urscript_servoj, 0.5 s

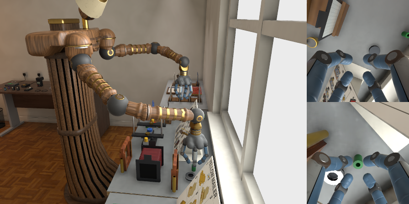R joints 49 70 -94 69 73 -79 23, 779 -413 64, -1 0 -100, 100 0 -1, 39, tips 0 -29 179, 29 0 179, 0 30 179, -30 0 179. L joints 45 90 -99 100 89 -81 -54, 698 216 238, 0 0 -100, 33 95 -1, 38, tips 0 29 179, 29 0 179, 0 -29 179, -29 0 179. Torso joints 395. Base. Camera 728 -1551 835, -14 93 -34, 99 14 -2
servoj([0.8526, 1.2290, -1.6485, 1.2039, 1.2752, -1.3816, 0.3945]) # right
rq_move(204) # right
set_thumb([0.000, -0.029, 0.179]) # right
set_index([0.029, 0.000, 0.179]) # right
set_middle([0.000, 0.030, 0.179]) # right
set_ring([-0.030, 0.000, 0.179]) # right
servoj([0.7889, 1.5723, -1.7251, 1.7488, 1.5456, -1.4125, -0.9412]) # left
rq_move(206) # left
set_thumb([0.000, 0.029, 0.179]) # left
set_index([0.029, 0.000, 0.179]) # left
set_middle([0.000, -0.029, 0.179]) # left
set_ring([-0.029, 0.000, 0.179]) # left
set_torso([0.395])
set_base([0.000, 0.000, 0.0000])

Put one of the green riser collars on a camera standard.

servoj([0.8416, 1.1980, -1.6538, 1.1689, 1.2509, -1.3533, 0.3796]) # right
rq_move(205) # right
set_middle([0.000, 0.029, 0.179]) # right
rq_move(205) # left
set_base([0.000, 0.000, -0.0003])
